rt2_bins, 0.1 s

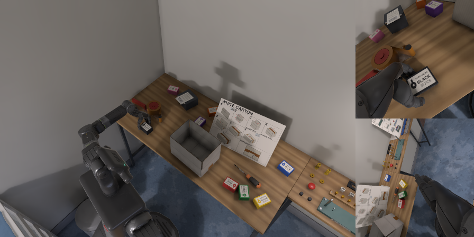R 334 -428 1135, 59 73 -36, 37 -64 -68, 29, tips 55 104 75, 27 143 97, 5 153 102, -18 145 97, -39 121 88. L 416 510 830, -23 -20 -95, -96 -9 26, 68, tips 15 -7 125, 21 -90 126, 4 -90 125, -13 -90 121, -28 -91 108. Base. Camera -23 -523 2273, 36 51 -78, 79 -61 -3

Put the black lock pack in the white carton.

0 128 128 128 128 128 128 179 128 128 128 128 128 128 128 128 128 128 128 128 128 128 128 128 128 128 128 128 128 80 128 122 128 128 131 128 128 129 128 128 128 128 128 128 128 128 128 128
